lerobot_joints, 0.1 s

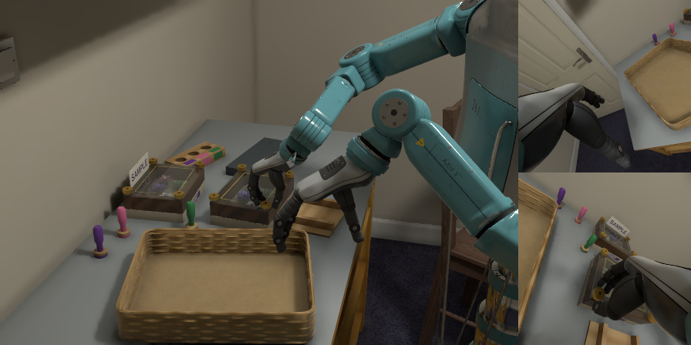R joints 59 41 -83 97 24 -87 106, 500 -262 863, 0 0 -100, 73 -68 0, 26, tips 13 26 124, 25 68 126, 6 65 124. L joints 44 43 -32 123 37 -98 45, 478 233 1056, 0 0 -100, -100 0 0, 96, tips 15 12 123, 21 -106 124, 4 -106 125. Torso joints 375. Base. Camera 652 1047 1547, -9 -90 -42, -99 10 -1
{"right_j1.pos": 58.5, "right_j2.pos": 40.8, "right_j3.pos": -82.6, "right_j4.pos": 97.3, "right_j5.pos": 24.4, "right_j6.pos": -86.6, "right_j7.pos": 106.3, "right_grip.pos": 27, "right_thumb_x.pos": 12.7, "right_thumb_y.pos": 26.4, "right_thumb_z.pos": 123.6, "right_index_x.pos": 24.8, "right_index_y.pos": 68.4, "right_index_z.pos": 125.5, "right_middle_x.pos": 5.5, "right_middle_y.pos": 65.5, "right_middle_z.pos": 124.2, "left_j1.pos": 44.4, "left_j2.pos": 42.6, "left_j3.pos": -32.2, "left_j4.pos": 123.3, "left_j5.pos": 37.3, "left_j6.pos": -98.0, "left_j7.pos": 45.0, "left_grip.pos": 100, "left_thumb_x.pos": 15.2, "left_thumb_y.pos": 12.0, "left_thumb_z.pos": 123.1, "left_index_x.pos": 21.2, "left_index_y.pos": -105.7, "left_index_z.pos": 124.2, "left_middle_x.pos": 4.1, "left_middle_y.pos": -106.2, "left_middle_z.pos": 125.3, "t1.pos": 374.9, "forward.pos": 0.0, "left.pos": 0.0, "turn_left.pos": 0.0}

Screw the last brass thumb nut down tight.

{"right_j1.pos": 60.2, "right_j2.pos": 50.1, "right_j3.pos": -86.7, "right_j4.pos": 102.2, "right_j5.pos": 24.3, "right_j6.pos": -64.2, "right_j7.pos": 85.1, "right_grip.pos": 19, "right_thumb_x.pos": 14.7, "right_thumb_y.pos": 30.4, "right_thumb_z.pos": 124.5, "right_index_x.pos": 23.8, "right_index_y.pos": 62.4, "right_index_z.pos": 125.5, "right_middle_x.pos": 6.6, "right_middle_y.pos": 62.6, "right_middle_z.pos": 125.3, "left_j1.pos": 44.5, "left_j2.pos": 42.5, "left_j3.pos": -32.2, "left_j4.pos": 123.3, "left_j5.pos": 37.3, "left_j6.pos": -98.0, "left_j7.pos": 45.0, "left_grip.pos": 100, "left_thumb_x.pos": 15.2, "left_thumb_y.pos": 12.0, "left_thumb_z.pos": 123.1, "left_index_x.pos": 21.2, "left_index_y.pos": -105.7, "left_index_z.pos": 124.2, "left_middle_x.pos": 4.1, "left_middle_y.pos": -106.2, "left_middle_z.pos": 125.3, "t1.pos": 374.9, "forward.pos": 0.0, "left.pos": 0.0, "turn_left.pos": 0.0}
